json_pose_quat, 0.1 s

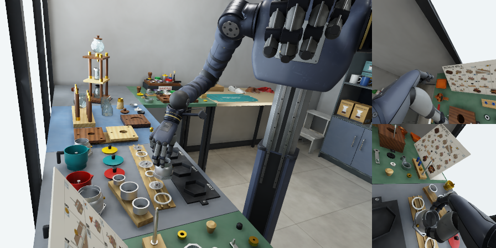R 307 -317 113, 1 -1 -100, 100 9 1, 40, tips 15 19 124, 24 74 125, 6 74 125, -10 43 55, -22 42 51. L 630 39 536, 0 0 -100, -100 0 0, 96, tips 15 12 123, 21 -106 124, 4 -106 125, -13 -107 122, -28 -104 102. Base. Camera 949 86 538, -83 -43 -35, -50 86 11
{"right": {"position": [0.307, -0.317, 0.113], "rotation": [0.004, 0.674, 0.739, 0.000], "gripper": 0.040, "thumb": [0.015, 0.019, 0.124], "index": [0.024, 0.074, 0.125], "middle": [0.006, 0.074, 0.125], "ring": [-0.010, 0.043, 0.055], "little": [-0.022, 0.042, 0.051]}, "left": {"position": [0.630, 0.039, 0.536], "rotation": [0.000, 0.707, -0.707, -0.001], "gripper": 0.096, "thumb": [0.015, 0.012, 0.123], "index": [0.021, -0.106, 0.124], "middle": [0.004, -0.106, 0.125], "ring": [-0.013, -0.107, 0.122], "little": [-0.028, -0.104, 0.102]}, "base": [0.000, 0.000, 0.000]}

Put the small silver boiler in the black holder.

{"right": {"position": [0.281, -0.268, 0.108], "rotation": [0.003, 0.673, 0.740, 0.000], "gripper": 0.026, "thumb": [0.017, 0.045, 0.117], "index": [0.023, 0.060, 0.122], "middle": [0.006, 0.060, 0.121], "ring": [-0.011, 0.044, 0.055], "little": [-0.021, 0.041, 0.052]}}
